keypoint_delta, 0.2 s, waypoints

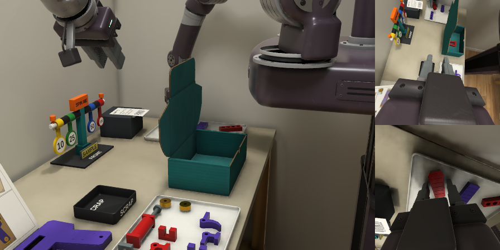R -30 437 1364, 0 100 1, 98 0 21, 45. L -148 122 775, 23 68 70, 95 0 -31, 27. Base. Camera 1276, 0 31 95, 100 0 0

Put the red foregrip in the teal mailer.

R500500500545500510456500491 L501500499499500502499500501 B501500500
